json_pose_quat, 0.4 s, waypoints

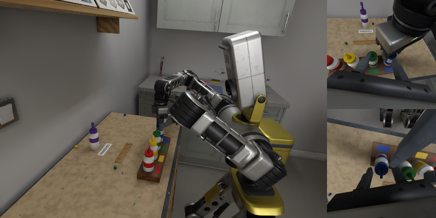R 384 -174 1007, 0 0 -100, -26 97 0, 51. L 352 -120 1051, 72 -25 -64, -40 -91 -10, 60. Base. Camera 362 685 1481, 1 -91 -40, -100 -4 6
{"right": {"position": [0.384, -0.174, 1.007], "rotation": [0.002, 0.131, -0.991, 0.001], "gripper": 0.051}, "left": {"position": [0.352, -0.120, 1.051], "rotation": [0.045, 0.881, -0.208, 0.422], "gripper": 0.060}, "base": [0.000, 0.000, 0.000]}

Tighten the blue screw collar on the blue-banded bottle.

{"right": {"position": [0.384, -0.174, 1.006], "rotation": [0.000, 0.528, -0.849, -0.001]}, "left": {"position": [0.339, -0.155, 0.989], "rotation": [0.086, 0.849, -0.153, 0.499]}}
